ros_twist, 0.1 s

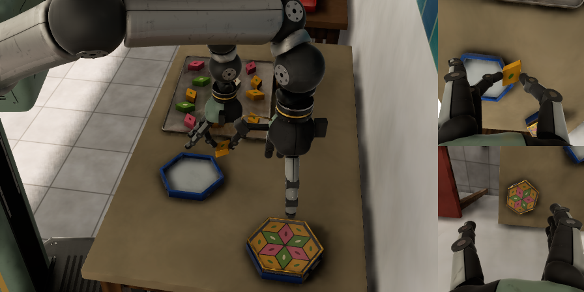R 630 -342 1092, 0 0 -100, 0 100 0, 126, tips 0 -75 145, 23 74 147, 0 74 147, -23 74 147. L 530 7 880, -1 1 -100, 99 -15 -1, 27, tips 0 23 145, 23 -87 141, 0 -22 147, -23 -87 141. Base. Camera 489 -1002 1741, 2 76 -65, 100 -3 0

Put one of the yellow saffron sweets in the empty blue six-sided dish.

right_twist: {linear: {x: 0.000, y: 0.000, z: 0.000}, angular: {x: 0.00, y: 0.00, z: 0.00}}
right_gripper: {position: 0.126}
right_thumb: {thumb_x: 0.000, thumb_y: 0.000, thumb_z: 0.000}
right_index: {index_x: 0.000, index_y: 0.000, index_z: 0.000}
right_middle: {middle_x: 0.000, middle_y: 0.000, middle_z: 0.000}
right_ring: {ring_x: 0.000, ring_y: 0.000, ring_z: 0.000}
left_twist: {linear: {x: -0.069, y: -0.150, z: -0.004}, angular: {x: 0.08, y: -0.02, z: 0.71}}
left_gripper: {position: 0.012}
left_thumb: {thumb_x: 0.000, thumb_y: 0.000, thumb_z: 0.000}
left_index: {index_x: 0.000, index_y: 0.000, index_z: 0.000}
left_middle: {middle_x: 0.000, middle_y: 0.000, middle_z: 0.000}
left_ring: {ring_x: 0.000, ring_y: 0.000, ring_z: 0.000}
cmd_vel: {linear: {x: 0.000, y: 0.000}, angular: {z: 0.00}}
